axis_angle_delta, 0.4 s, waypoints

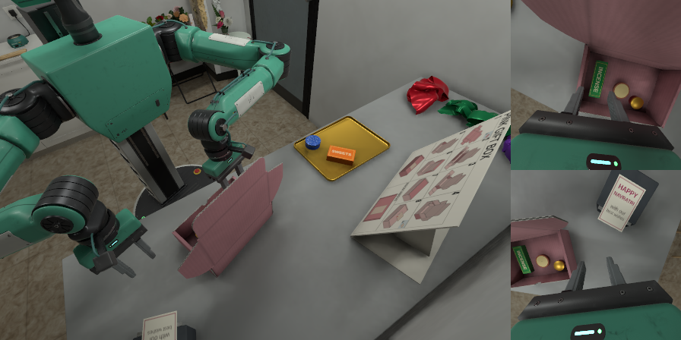R 584 -302 180, 18 1 -98, -2 -100 -1, 41. L 584 -2 125, 21 1 -98, 4 -100 0, 46. Base. Camera 933 -253 695, -46 44 -77, 77 63 -9

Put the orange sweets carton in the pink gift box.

right position: 0.0 0.0 0.0
left position: 3.1 10.8 0.2; rotation: -0.03 0.00 1.00 2.8
base: 0.0 0.0 0.0
